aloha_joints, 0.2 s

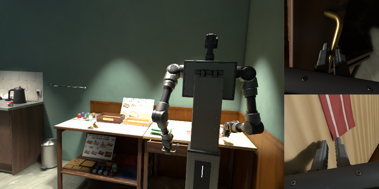R joints -10 12 -23 96 7 -32 -74, 468 -181 852, 76 16 -63, 64 2 77, 15. L joints -33 10 -17 74 19 8 -72, 220 291 710, 77 5 -64, -64 -4 -77, 10. Torso joints 944. Base. Camera -1503 40 1423, 95 29 -12, 29 -96 3
[-0.572, 0.181, -0.300, 1.289, 0.325, 0.139, -1.261, 0.09, -0.183, 0.214, -0.408, 1.680, 0.117, -0.562, -1.283, 0.14, 0.944, 0.000, 0.000, 0.000]

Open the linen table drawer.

[-0.587, 0.181, -0.303, 1.293, 0.333, 0.146, -1.268, 0.05, -0.184, 0.214, -0.408, 1.681, 0.117, -0.561, -1.283, 0.14, 0.944, 0.000, 0.000, 0.000]
